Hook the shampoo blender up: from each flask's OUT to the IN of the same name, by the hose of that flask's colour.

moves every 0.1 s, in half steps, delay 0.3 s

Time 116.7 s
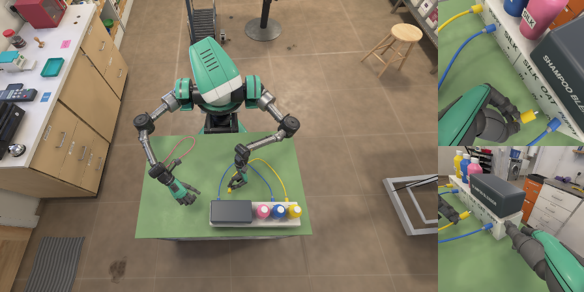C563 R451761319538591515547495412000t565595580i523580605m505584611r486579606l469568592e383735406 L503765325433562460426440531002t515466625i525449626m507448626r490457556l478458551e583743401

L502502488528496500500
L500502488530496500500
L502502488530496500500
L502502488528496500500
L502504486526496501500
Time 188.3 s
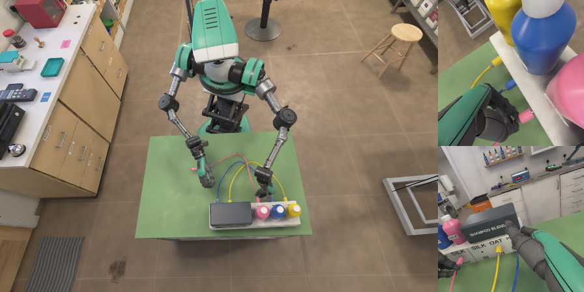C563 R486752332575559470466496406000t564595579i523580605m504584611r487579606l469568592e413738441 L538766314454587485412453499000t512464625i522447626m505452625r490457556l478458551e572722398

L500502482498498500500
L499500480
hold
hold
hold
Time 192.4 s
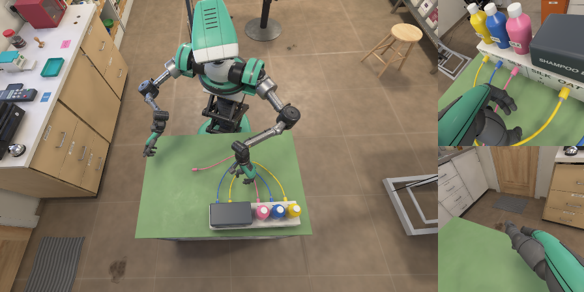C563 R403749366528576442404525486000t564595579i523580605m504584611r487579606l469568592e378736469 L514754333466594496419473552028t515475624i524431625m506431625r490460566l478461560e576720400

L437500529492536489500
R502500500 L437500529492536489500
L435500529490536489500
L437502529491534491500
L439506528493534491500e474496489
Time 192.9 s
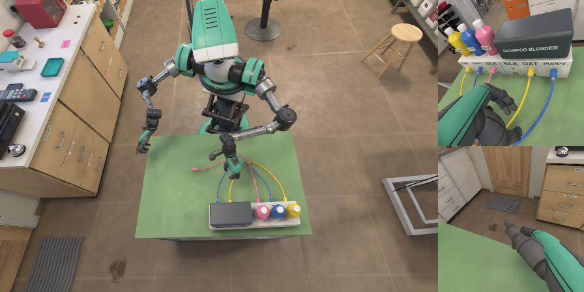C563 R395748369527577442404525489000t564595579i523580605m504584611r487579606l469568592e376735473 L498754341475597498437485577028t515475624i524431625m506431625r490460566l478461560e571720398

L441510528493534491500
L441514528491534491500
L439516528491534491500
L438518531491532491500
L436518531493528493500
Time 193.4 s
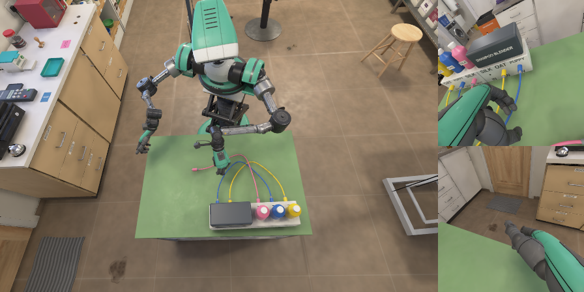C563 R395749369527577442404525489000t564595579i523580605m504584611r487579606l469568592e376735473 L483755348484599498463496593028t515475624i524431625m506431625r490460566l478461560e563720395

L441516528495518495500
L455512522498508498500e465500493
L474508514
hold
hold
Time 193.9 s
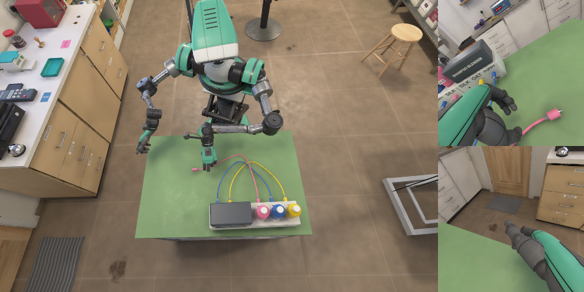C563 R395748369527577442404525489000t564595579i523580605m504584611r487579606l469568592e376735473 L467760355490599494487505599028t515475624i524431625m506431625r490460566l478461560e554722392

hold
L496510497500502500500
L487526492500504500500
L476544487500506500500
L472554488500508500500
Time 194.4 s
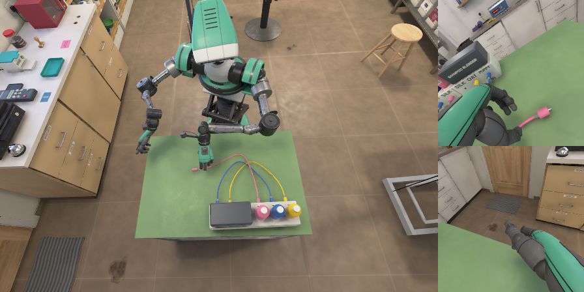C563 R396748369527577442404525489000t564595579i523580605m504584611r487579606l469568592e376735473 L464761357490599494488505599028t515475624i524431625m506431625r490460566l478461560e551722392

L477552491
L485542494
L494528497
L498518500
hold
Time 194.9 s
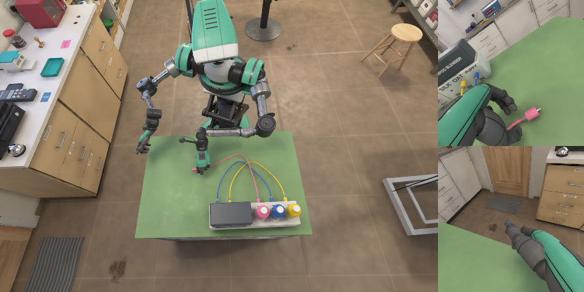C563 R395749369527577442404525489000t564595579i523580605m504584611r487579606l469568592e376735473 L459772354490599495493505600028t515475624i524431625m506431625r490460566l478461560e547726392

hold
hold
hold
L500506500t500499501i500503500m500503500
Lt500497500i500505500m500505500
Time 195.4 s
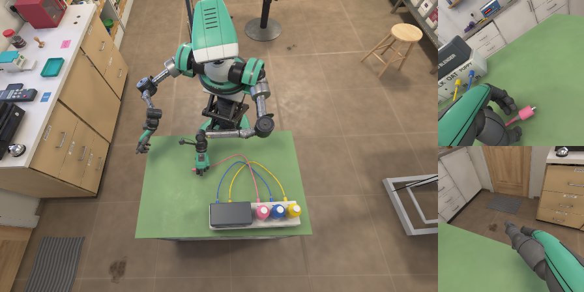C563 R396748369527577442404525489000t564595579i523580605m504584611r487579606l469568592e376735473 L457775354490599494493505600027t515474624i524431625m506431625r490460566l478461560e546728392

Lt500496500i500505500
L500506500t501495500i500505500m500505500
Li500505500m500505500
Lt501495500i500505500m500505500
Lt501495500i500505500m500505500
Lt501495500i500505500m500505500
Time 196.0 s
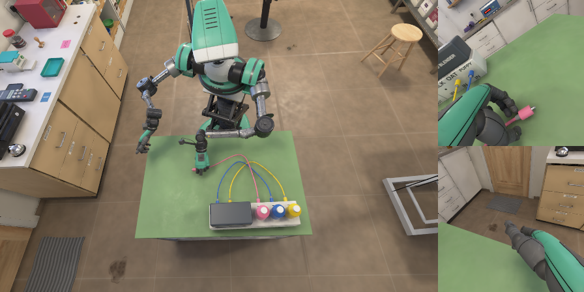C563 R396748369527577442404525489000t564595579i523580605m504584611r487579606l469568592e376735473 L457775354490599494493505600021t514472624i524437625m506436625r490460566l478461560e546728392

Lt500494500i500506500m500505500
Lt500494500i500506500m500505500
Lt500493500i500505500m500505500
Lt500493499i499501499m500505500
Lt500496499m500506500
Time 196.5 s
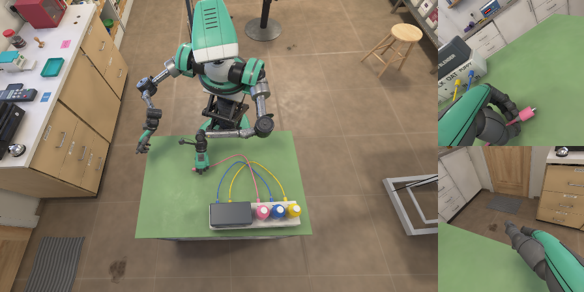C563 R396748369527577442404525489000t564595579i523580605m504584611r487579606l469568592e376735473 L457775354490599494493505600008t515467625i524444626m506444625r490460566l478461560e546728392

Lm500506499
L500502502t501490497i499506499m499503498l501500499
L500494502t502479493i498510497m499507496r500500497l501500498e502490500
L500476502t503469488i497515495m498511493l501500497
L500458500t503471488i497513494r500500497
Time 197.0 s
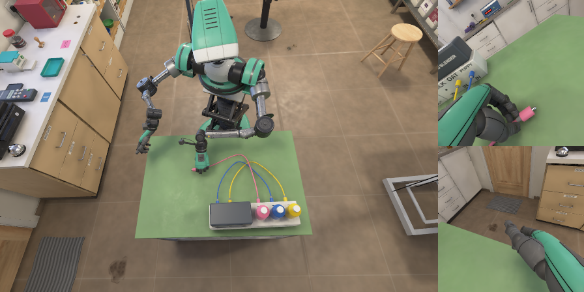C563 R396748369527577442404525489000t564595579i523580605m504584611r487579606l469568592e376735473 L457775353490599494493506600004t515466626i524446625m507449626r490460566l478461560e546728392

L500458502t502480493i498509496m499507496r500500497l501500497
L500466500t503483495i498507497m501506497r500500497
L500482500l501499497
L500492500r500500497
Ll500500498
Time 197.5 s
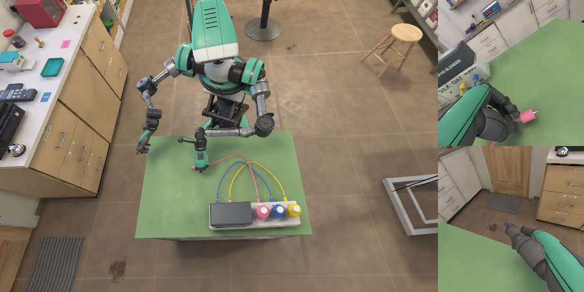C563 R395748369527577442404525489000t564595579i523580605m504584611r487579606l469568592e376735473 L457769354490599494493505600001t514464625i525448626m504448625r490460563l479461557e546725392

Li497508497r500499497l500500498
hold
L506496499501496504500l500499498
L510490499501490506500r500499499
L518484498501484510500l500499499
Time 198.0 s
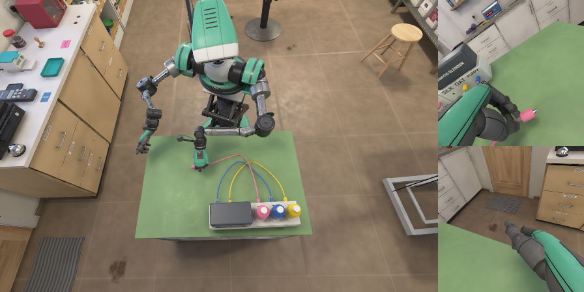C563 R395748369527577442404525489000t564595579i523580605m504584611r487579606l469568592e376735473 L457766354490599494493505600001t514464625i525447626m506448626r490460559l479461553e546724392

L522480499504480514500r500499499l500499499
L526478499504476516500r499499499
R504498499 L524478499504476514500
R517500494498494502500 L524476497504476514500r499498499l500499500e518492502
R536502485494486503500 L524476499504476514500
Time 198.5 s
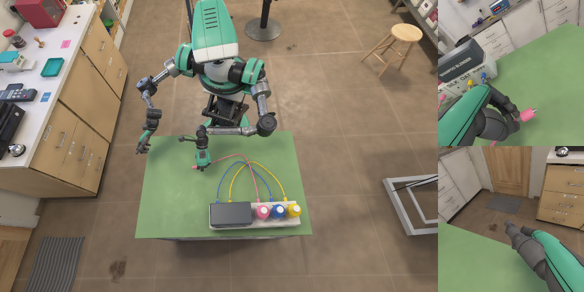C563 R395748369527577442404525489000t564595579i523580605m504584611r487579606l469568592e376735473 L460763353484598494483503598001t514464625i524447626m506448626r490459557l478459551e549724392

R561504474491476505500 L526476499504474516500
R578504465489468506500e513508480 L526478499504476516500
R586504462487464506500e515506478 L527480494502476514500
R586504462486464504500e517508478 L533486490500474514500
R584504463486464504500 L538492483500472514500
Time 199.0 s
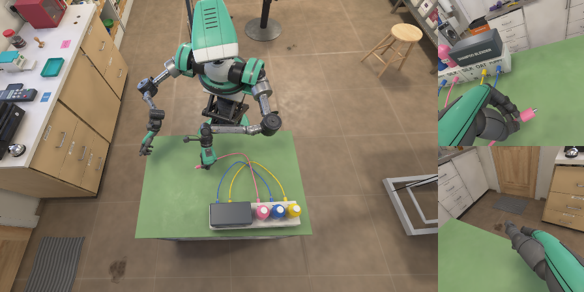C563 R402749366531576442405523479000t564595579i523580605m504584611r487579606l469568592e377736471 L466757353472596493462496592001t514464625i524447626m506448626r489457556l478458551e554723393

R584504463486464504500 L545496478498472514500
R585504460486464502500 L549498475498472514500
R587504460486464502500 L549500475496470515500
R587506460486464500500e529508472 L549500475496470515500e534500512
R587506460486464500500e530504470 L549502473496470515500
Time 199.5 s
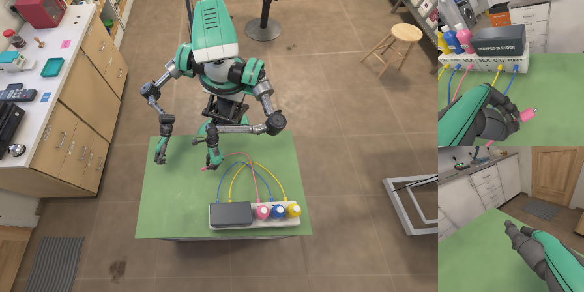C563 R425750356545571446416515448000t564595579i523580605m504584611r487579606l469568592e382739465 L474754349462591485443489581001t514464625i524447626m506448626r489457556l478458551e561724394

R587504460484464498500e532504469 L549500473498472516500
R587504460484464498500 L549500475498472516500
R587506460486464498500 L549500475496470515500
R587504458485466496500 L547500476496470515500
R587504458487468496500 L547500476498470514500
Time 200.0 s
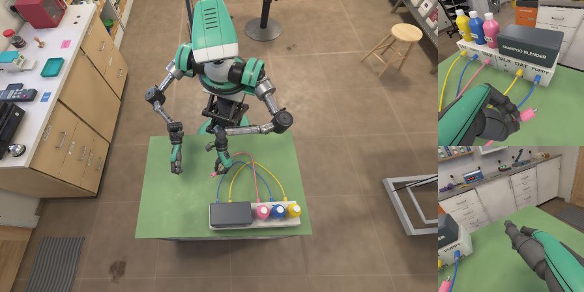C563 R448751346561566455437506423000t564595579i523580605m504584611r487579606l469568592e390741457 L487754342455585472426482565001t514464625i524447626m506448626r489457556l478458551e569725398

R585506460490472497500e555490460 L547502476498472514500
R572504468494484499500e550488465 L547504476498472514500
R551502477496494499500e539492475 L547508474500474514500
R527500488 L547518474504476512500
L547528474505480509500
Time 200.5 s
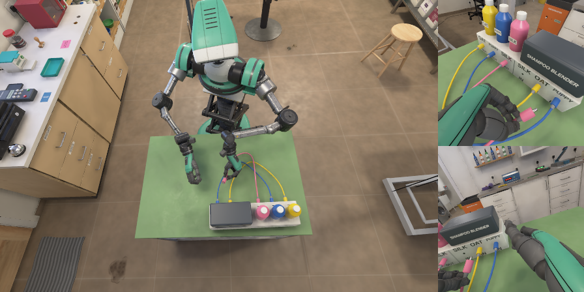C563 R471752336574560469463498407000t564595579i523580605m504584611r487579606l469568592e403741447 L499754335453577458415472544001t514464625i524447626m506448626r489457556l478458551e576726401

L547534474507482509500
L545534474507482507500e513500508
L536526479507486507500
L526520484505490505500
L515510492
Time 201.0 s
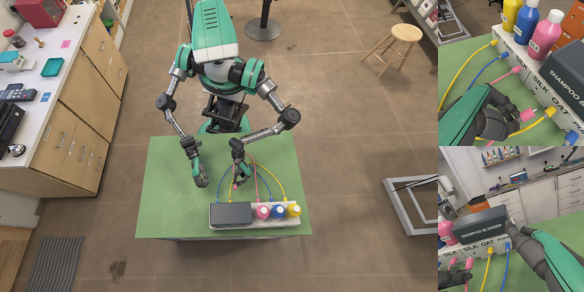C563 R478753333575559470465496406000t564595579i523580605m504584611r487579606l469568592e408739444 L510759328454574451411463528001t514464625i524447626m506448626r489457556l478458551e580728404

hold
hold
hold
hold
L500500498506500499500
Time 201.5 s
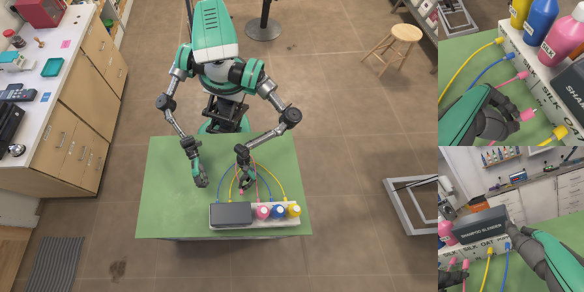C563 R478753333575559470465496406000t564595579i523580605m504584611r487579606l469568592e408740444 L517764324455574450411458518001t514464625i524447626m506448626r489457556l478458551e581728405

L501500494512500500500
L501498490518498502500
L502500486524498501500
L502500484526500501500
L502502484526500501500
L502500486527498502500
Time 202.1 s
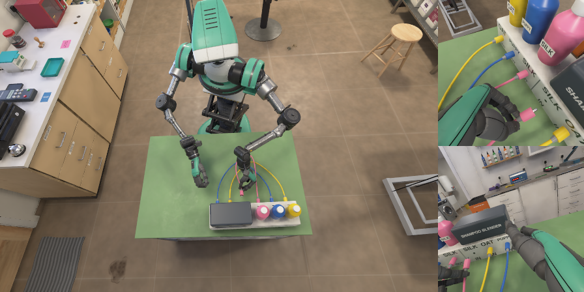C563 R478753333575559470465496406000t564595579i523580605m504584611r487579606l469568592e408740444 L517765323455578457411456513001t514464625i524447626m506448626r489457556l478458551e579728403

L502500486526498501500
L502502484524500501500
L500504484520500501500
L500502484512500500500
L502500488506500499500
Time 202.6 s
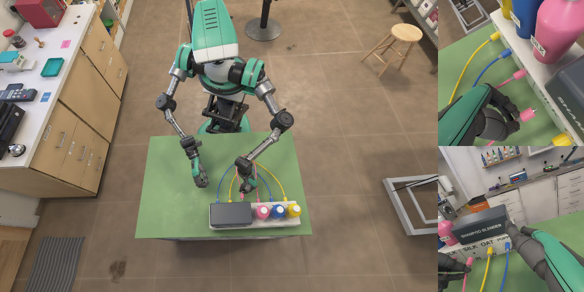C563 R478753333575559470465496406000t564595579i523580605m504584611r487579606l469568592e408740444 L518765319454586477411453501001t514464625i524447626m506448626r489457556l478458551e569727398

L503500494
L500500498
hold
hold
L502498498498498500500
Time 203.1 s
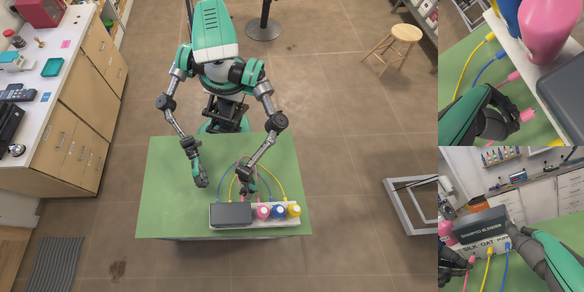C563 R478753333575559470465496406000t564595579i523580605m504584611r487579606l469568592e408740444 L518766316454587485412453498001t514464625i524447626m506448626r489457556l478458551e562725395

L504496497
L503496496
L501496494
L499498492
L499500492
L501500492
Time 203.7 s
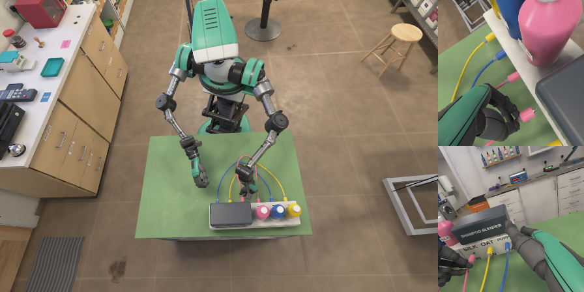C563 R478753333575559470465496406000t564595579i523580605m504584611r487579606l469568592e408740444 L518766316454587483412453497001t514464625i524447626m506448626r489457556l478458551e562725395

L501500490
L501500490t502480493i497510497m499508496
Lt503477492i497511496m499510495
Lt503475490i497512495m499511494
Lt504471488i497513494m500512493
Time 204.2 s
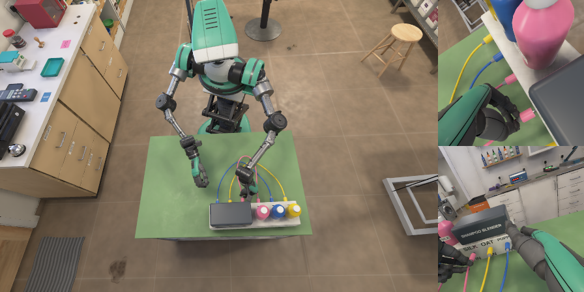C563 R478753333575559470465496406000t564595579i523580605m504584611r487579606l469568592e408740444 L518766314454587484412453497001t514464625i524447626m506448626r489457556l478458551e560725394

Lt504467486i496515493m500514492
L499500492t504468486
L500500488m497513493
L500500486
L502500484
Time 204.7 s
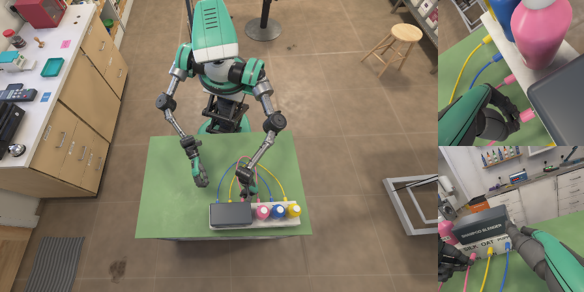C563 R478752333575559470465496406000t564595579i523580605m504584611r487579606l469568592e408740444 L518766314454587484412453498001t515464625i525447626m508449625r489457556l478458551e559725394

L500502484
L502502482
L501502480
L501502478
L501502478
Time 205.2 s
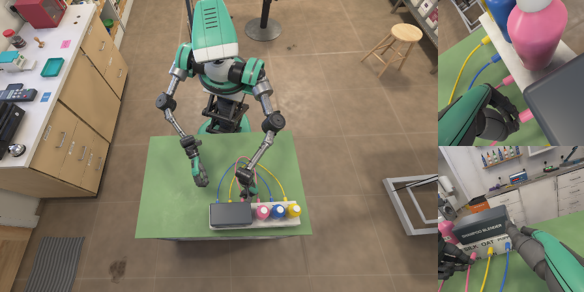C563 R478752334575559470465496406000t564595579i523580605m504584611r487579606l469568592e408740444 L518766313454587484412453498000t513464625i523447626m505450625r489457556l478458551e558724393

hold
hold
hold
L501502490
L501502496
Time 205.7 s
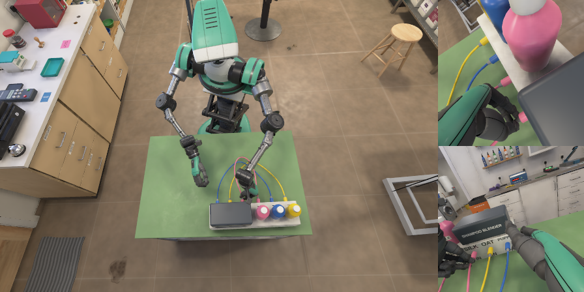C563 R478752334575559470465496406000t564595579i523580605m504584611r487579606l469568592e408740444 L518766311454587484412453497000t513464625i523447626m506450625r489457556l478458551e556724393

L500502500
L501500504
L499500508
L499500510
Lt504475491i497512496m500509495
Lt504473489i497513495m499510494
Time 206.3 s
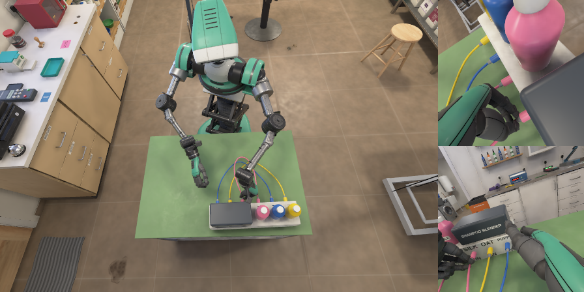C563 R478753333575559470465496406000t564595579i523580605m504584611r487579606l469568592e408740444 L518766312454587483412453498000t514464625i523447626m506449625r489457556l478458551e558725393

Lt504470488i497514494m499512494
R500498502 Lt504467485i496516493m499513492
hold
hold
Li494514494m501513493
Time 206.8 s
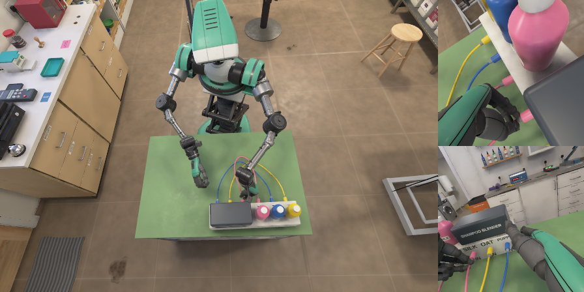C563 R478753333575559470465496406000t564595579i523580605m504584611r487579606l469568592e408740444 L518766312454587483412453497001t514464626i524448626m504449625r489457556l478458551e559725394

R498498502 Lt503467486
R487494510502506502500 L500498502t502478491i496506497m501504496r500501502l500501501
R474492520504514503500 L502498500t499500497i498492500m500487500r501502505l501502505
R460488534507524505500 L502496500t499515499i499478501m500476501r501504507l501503506
R447486541507532507500 L506494501t498518499i500479500m500476501r500502507l501502506
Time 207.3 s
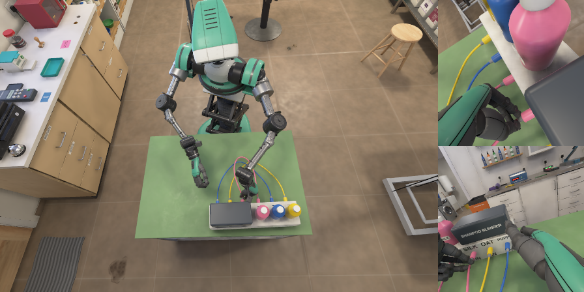C563 R478753333575559470465496406000t564595579i523580605m504584611r487579606l469568592e408740444 L518766313454587483412453497000t516464626i527448626m507451625r489457556l478458551e559725394

R442484546507534509500 L511482505t499517500i499483499
R442484546509534509500 L514468512t500507500i498494499m499494500r500499503e519484504
R442484546509534509500 L513448524i498499499r500500502l500500502
R442482546509536509500e474488516 L511438537500502500500t500499500m500501500
R442484546509536509500e475486511 L500440542496510503500r500500501
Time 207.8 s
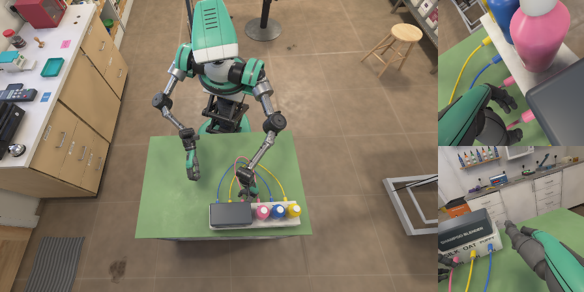C563 R467750340564564458446498416000t564595579i523580605m504584611r486579606l468568592e400742449 L519765313454587483412453497038t515480624i525427626m507426625r490460564l479461558e560725394

R440484546510536511500e479484509 L485450542490518503500
R439486544512536511500e483486506 L473460540484524504500
R441484544511534509500e486486504 L463468539483530506500
R443484544511534509500e488486504 L459472540483532506500
R441484544509534509500e490484503 L457472538481532509500
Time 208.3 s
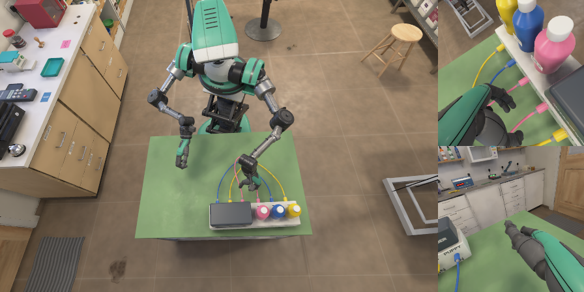C563 R451746352544572446422499437000t564595579i523580605m504584611r486579606l468568592e394739453 L520751322452586483412452504040t515481624i523426625m506425625r490460566l478461560e569721397

R439484544509534509500e489484506 L459470538481534509500
R439486544509530509500e485486508 L459472538481534507500
R448488537507520507500 L459472538481532507500
R459490528504510503500 L459472538481532507500
R478494515 L459472538481532507500
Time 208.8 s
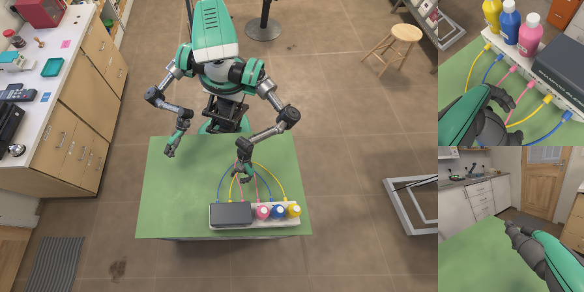C563 R435743363521578441407497463000t564595579i523580605m504584611r487579606l469568592e390736455 L509743332443580483421451536040t515481624i523426625m506426625r490460566l478461560e577721401

L460472536481532507500
L460472536483530506500
L460472536485528506500
L464476533489520506500
L471480526494510503500
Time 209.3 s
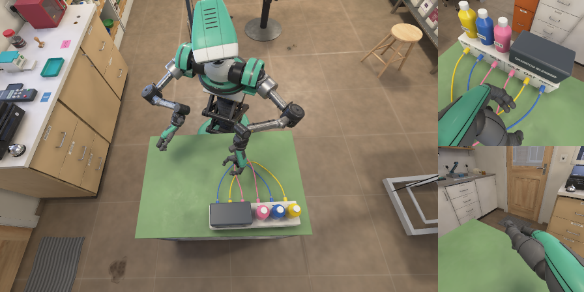C563 R426741369513581442404495472000t564595579i523580605m504584611r487579606l469568592e387735458 L498736341435575487437456565040t515481624i523426625m506426625r490460566l478461560e582721405

L484488514498504502500
hold
hold
hold
hold
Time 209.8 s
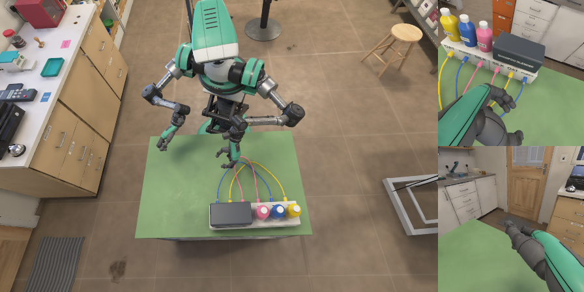C563 R426741369513581443404495472000t564595579i523580605m504584611r487579606l469568592e387735458 L490731349431572491449461577040t515481624i523426625m506426625r490460566l478461560e583721405

hold
hold
hold
hold
hold
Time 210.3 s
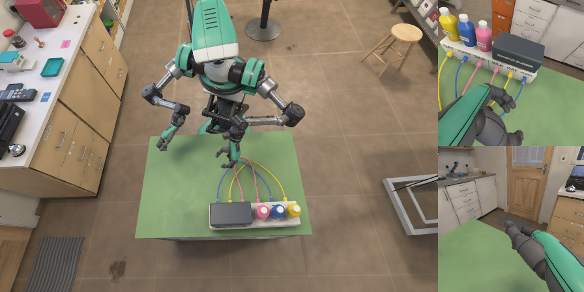C563 R426741369513581443404495472000t564595579i523580605m504584611r487579606l469568592e387735458 L490731349430571491450460577040t515481624i523426625m506426625r490460566l478461560e583721405

hold
hold
hold
hold
hold
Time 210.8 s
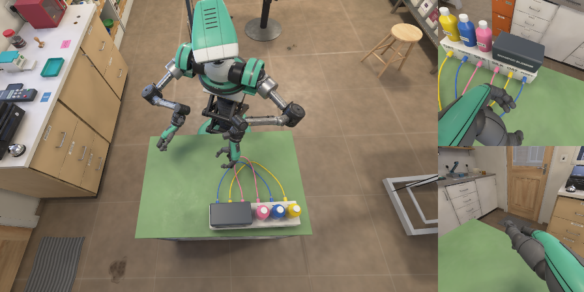C563 R426741369513581443404495472000t564595579i523580605m504584611r487579606l469568592e387735458 L490731349430571491450460577040t515481624i523426625m506426625r490460566l478461560e583721405

done
